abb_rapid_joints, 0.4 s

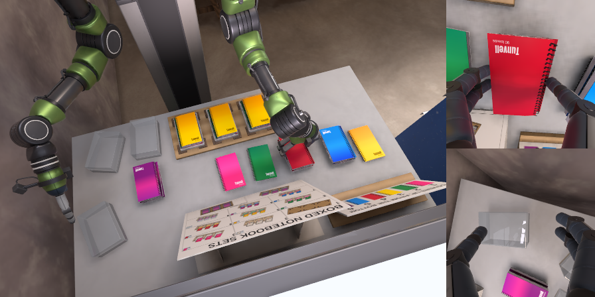R joints 32 -12 112 34 -55 111, 468 -421 160, 30 -29 -91, -91 -37 -19, 102, tips 0 -60 146, 12 59 147, -12 59 146. L joints 6 0 85 -40 -83 -91, 459 330 42, 0 1 -100, -1 100 1, 78, tips 0 47 145, 12 -48 147, -12 -48 147. Torso joints 760. Base. Camera 755 26 881, -40 6 -91, 27 96 -6
T_ROB_R: MoveAbsJ [32.5,-12.3,112.4,33.6,-55.3,110.8], vmax, fine, tool0;
T_ROB_R: g_MoveTo 101.8;
T_ROB_R: Set_thumb [0.0,-59.8,145.5];
T_ROB_R: Set_index [11.5,58.8,146.7];
T_ROB_R: Set_middle [-11.5,59.5,146.4];
T_ROB_L: MoveAbsJ [5.6,0.5,85.4,-40.4,-83.4,-91.2], vmax, fine, tool0;
T_ROB_L: g_MoveTo 78.2;
T_ROB_L: Set_thumb [0.0,46.9,145.4];
T_ROB_L: Set_index [11.5,-48.4,146.5];
T_ROB_L: Set_middle [-11.5,-48.3,146.7];
Set_torso [759.8];
Set_base [0.0,0.0,0.0];

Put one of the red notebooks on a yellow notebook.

T_ROB_R: g_MoveTo 102.2;
T_ROB_R: Set_thumb [0.0,-60.0,145.5];
T_ROB_R: Set_index [11.5,59.1,146.7];
T_ROB_R: Set_middle [-11.5,59.9,146.5];
T_ROB_L: MoveAbsJ [5.6,-0.1,89.8,-40.2,-86.3,-93.7], vmax, fine, tool0;
T_ROB_L: g_MoveTo 63.2;
T_ROB_L: Set_thumb [0.0,32.9,144.5];
T_ROB_L: Set_index [11.5,-36.4,146.5];
T_ROB_L: Set_middle [-11.5,-35.3,146.7];
Set_base [0.1,-0.1,0.0];
